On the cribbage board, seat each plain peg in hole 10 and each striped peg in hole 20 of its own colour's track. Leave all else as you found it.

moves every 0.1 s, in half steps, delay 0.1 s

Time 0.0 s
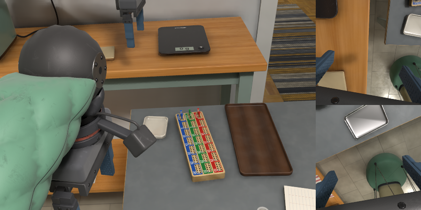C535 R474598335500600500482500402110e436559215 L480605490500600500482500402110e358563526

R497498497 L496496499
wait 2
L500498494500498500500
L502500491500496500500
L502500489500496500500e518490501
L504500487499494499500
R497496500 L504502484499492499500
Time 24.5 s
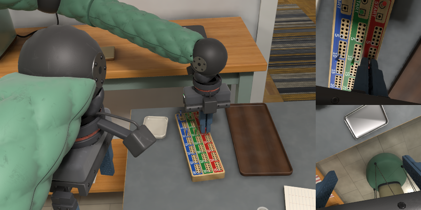C535 R474598335500600500482500402110e436559216 L525649435499600500599501512003e418570500

L499504499501500499511
hold
hold
L497502497
L496482502
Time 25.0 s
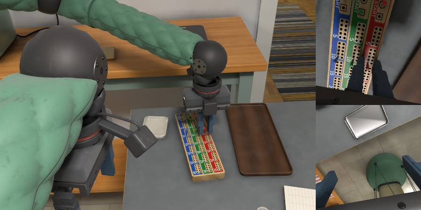C535 R475598335500600500482500402110e436559216 L525651435500600500599500512014e418570499

L493460507
L494450524
L492460547
L490478573
L488498587
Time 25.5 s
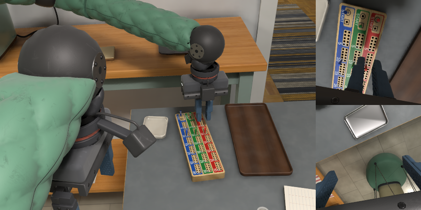C535 R474598335500600500482500402110e436559216 L524643442500600500599500512014e415566503

L489508580
L491508560
L493502531
Le508502494
hold
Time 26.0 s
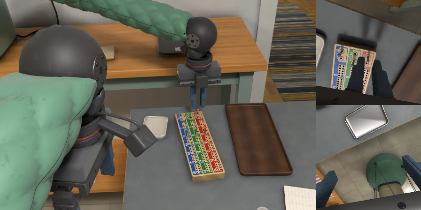C535 R474598335500600500482500402110e436559216 L522645458500600500599500512014e409563509

hold
hold
L499504499
L499512499
L497514497
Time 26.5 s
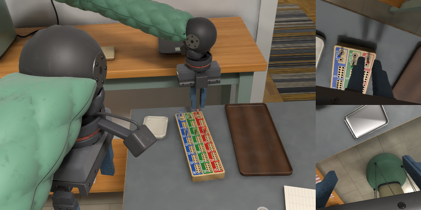C535 R474598335500600500482500402110e436559216 L522646458500600500599500512014e409562509

L496512499
L496508499
hold
L499498499
L499498499500500500486
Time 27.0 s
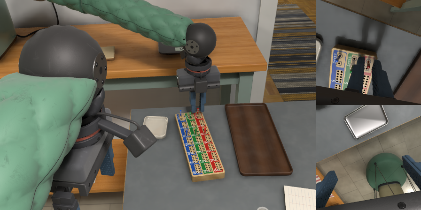C535 R474598335500600500482500402110e436559216 L522649458500600500599500512014e409563508

hold
hold
hold
hold
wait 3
L497484497
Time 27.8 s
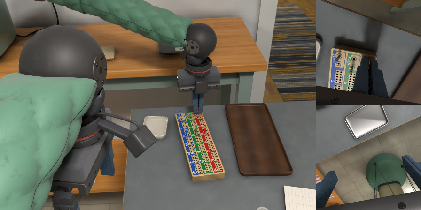C535 R474598335500600500482500402110e436559216 L522649458500600500599500512003e409564508

L497474497
L499466499
L498466496
L501472479
L504480455
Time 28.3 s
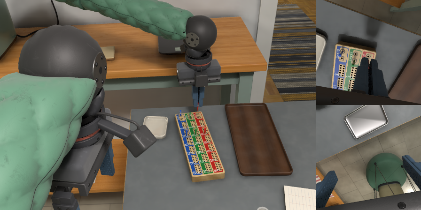C535 R474598335500600500482500402110e436559216 L522643457500600500599500512003e409562509

L507480425
L509478408e548524460
L510484395e555528452
L511492396
L509506402
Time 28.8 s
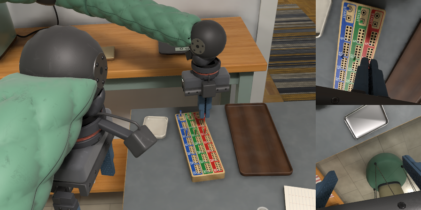C535 R475598335500600500482500402110e436559216 L525640436500600500599500512003e416565503

L508514415
L504524433
L501528455
L499520480
L498510493
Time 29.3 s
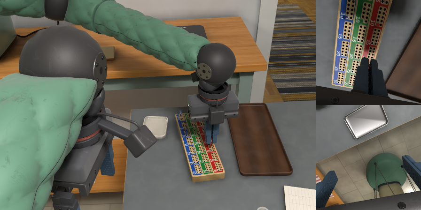C535 R475598335500600500482500402110e437559216 L527646419500600500599500512003e425573493

hold
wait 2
L499496499
hold
L499498499
hold
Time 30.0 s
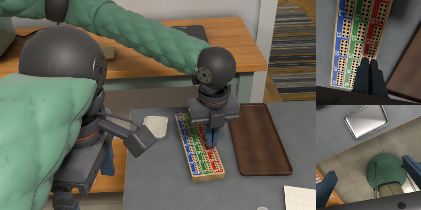C535 R474598335500600500482500402110e436559216 L527647418500600500599500512003e425574492

L497500497
L497502497
L499506499
L499506499
L499510499
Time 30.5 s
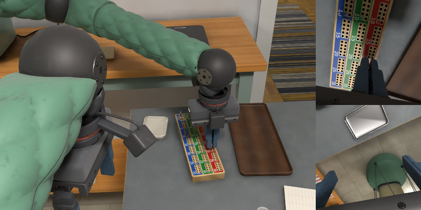C535 R474598335500600500482500402110e437559216 L527648418500600500599500512003e425575492

L497510500
L497506500
hold
hold
L499504499500500500511
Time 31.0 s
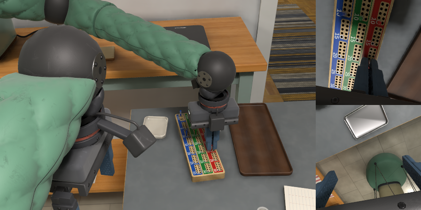C535 R474598335500600500482500402110e437559216 L527649418500600500599500512003e425575492

hold
hold
hold
L496484502
L495460506e507484501
L492452520
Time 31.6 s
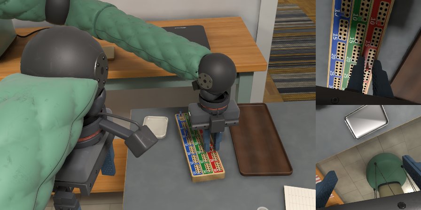C535 R475598335500600500482500402110e437559216 L527650419500600500599500512014e425575492

L487462537
L480478555
L476488570
L473494579
L474500582
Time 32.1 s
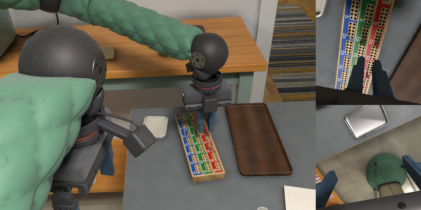C535 R474598335500600500482500402110e436559216 L524643430500600500599500512014e419569500

L474502582
L472506578
L477506563
L483502545
L490500523
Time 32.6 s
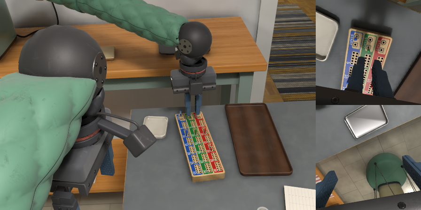C535 R474598335500600500482500402110e436559216 L518644450500600500599500512014e408563509

L496498507
hold
hold
hold
L496504499
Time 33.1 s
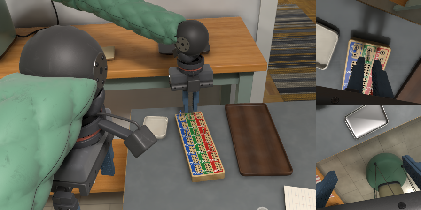C535 R475598335500600500482500402110e436559216 L517645453500600500599500512014e406562510

L496512499e514510488
L496516499
L499512499
L499510499
hold
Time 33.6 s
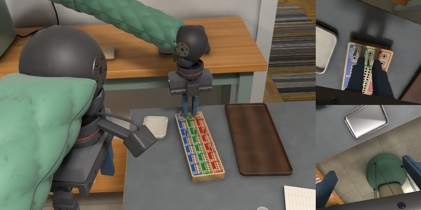C535 R474598335500600500482500402110e436559216 L516649453500600500599500512014e407562510

hold
L497496497500500500486
hold
hold
hold
hold
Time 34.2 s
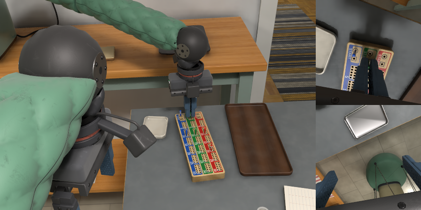C535 R474598335500600500482500402110e436559216 L516649453500600500599500512003e407563510

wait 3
L497486500
L497474500
L499466499
L498464496
L499474480
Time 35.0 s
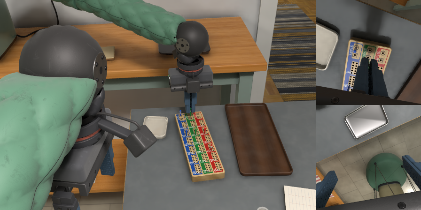C535 R474598335500600500482500402110e436559216 L517645453500600500599500512003e406561510

L503480459
L506482432
L508478415
L509484408e551530457
L509492405e553534451
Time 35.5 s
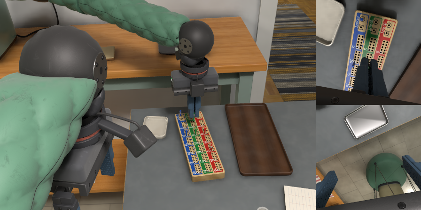C535 R475598335500600500482500402110e436559216 L518640438500600500599500512003e411564507

L506504411e549538450
L505514418e546538450
L505524439
L503528462
L499522483
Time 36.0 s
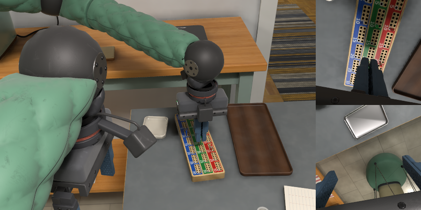C535 R475598335500600500482500402110e437559216 L521644419499600500599501512003e421571497

L497512492
hold
hold
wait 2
L499496501
hold
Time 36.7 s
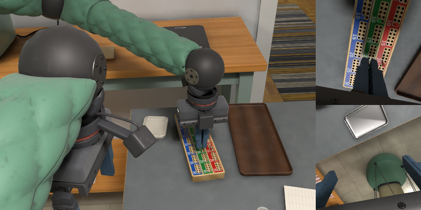C535 R474598335500600500482500402110e436559216 L521647417500600500599500512003e422573495

hold
hold
L499498499
L499500499
L499502499
L499502499
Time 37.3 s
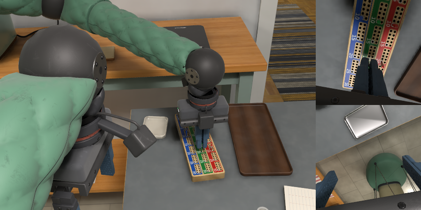C535 R474598335500600500482500402110e437559216 L521647418500600500599500512003e422573495

L499504499
L499506499
L499508499
L499510499
L499506499
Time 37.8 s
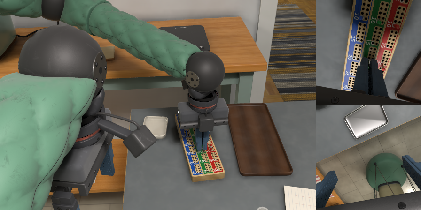C535 R474598335500600500482500402110e437559216 L521649418500600500599500512003e422574495

hold
hold
L497506497500500500511
hold
hold
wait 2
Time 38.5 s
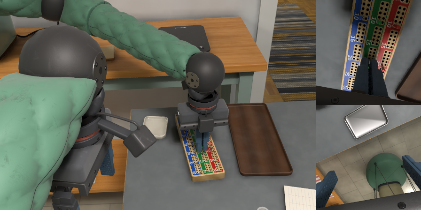C535 R474598335500600500482500402110e437559216 L521649418500600500599500512003e422574495

hold
L497492500
L496470504
L493452513
L490454532
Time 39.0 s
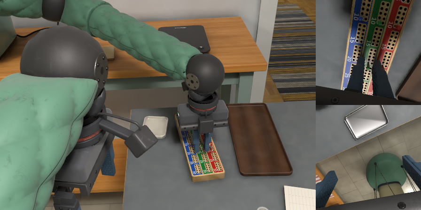C535 R475598335500600500482500402110e437559216 L521649418499600500599501512014e422574495

L484472550
L477484572
L474490587e463472537
L471498590e462472536
L471502590e465472533
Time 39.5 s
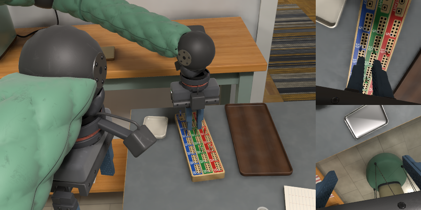C535 R474598335500600500482500402110e437559216 L517643433500600500599500512014e413566504

L471506588
L473506579
L481504559
L487500540
L494498516
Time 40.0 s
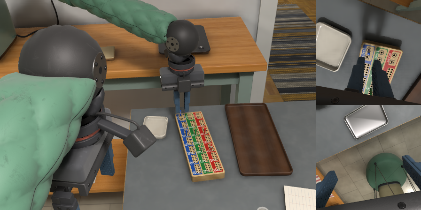C535 R474598335500600500482500402110e436559216 L510645454500600500599500512014e402558513

L496498504
hold
hold
L496504499
L496514499
L496518499
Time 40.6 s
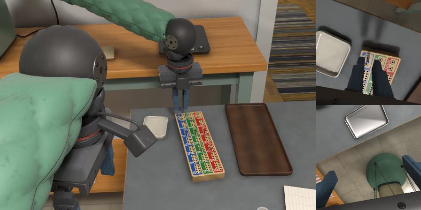C535 R474598335500600500482500402110e436559216 L510645456500600500599500512014e401558514

L499514499501498499500
L499508499
hold
hold
L499496499500500500486
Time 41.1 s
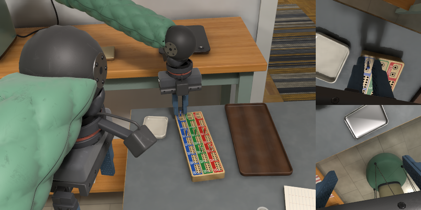C535 R474598335500600500482500402110e436559216 L510649456500600500599500513014e401559514

hold
hold
hold
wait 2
L499486499
L499474499
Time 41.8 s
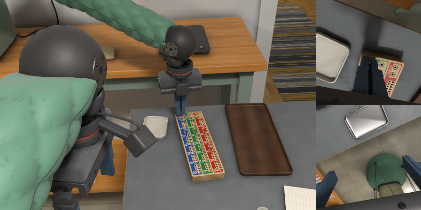C535 R474598335500600500482500402110e436559216 L510649456500600500599500513003e402559514

L497466497
L497466494
L499474477
L504480455
L505482426
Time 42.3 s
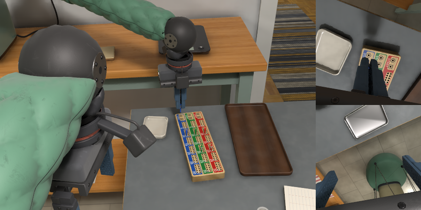C535 R474598335500600500482500402110e436559216 L510643454500600500599500513003e401557514

L509478405e552530461
L511482396
L510490398
L507506401
L508516412
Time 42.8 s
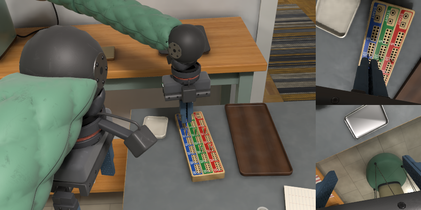C535 R475598335500600500482500402110e436559216 L513640432500600500599500513003e412564506

L504526433
L502528456
L499520480
L497510492
hold
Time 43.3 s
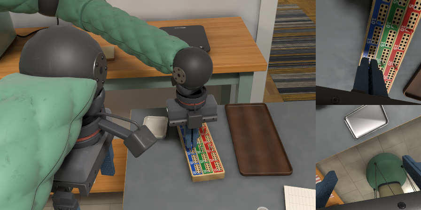C535 R475598335500600500482500402110e436559216 L514646417500600500599500513003e419572498

hold
L499496499
hold
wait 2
L500496500
hold
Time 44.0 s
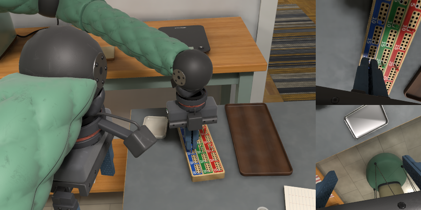C535 R474598335500600500482500402110e436559216 L515647417500600500599500513003e419572498

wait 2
L499498499
L499500499
L497502500
L497502500
L499504499
